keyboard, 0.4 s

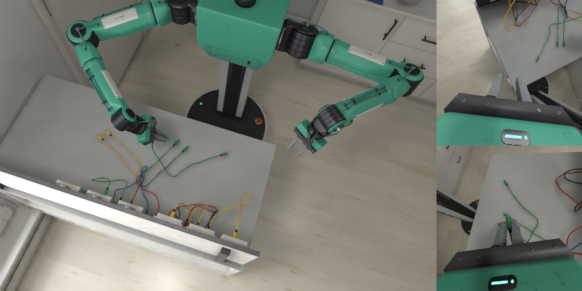R -156 1287 573, 65 76 -1, -1 0 -100, 12. L 351 1145 473, -35 92 -17, -61 -9 79, 31. Base. Camera 1468, 5 92 39, 100 -6 0

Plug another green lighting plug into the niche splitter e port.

R> a96 r16 s4 e27 x12
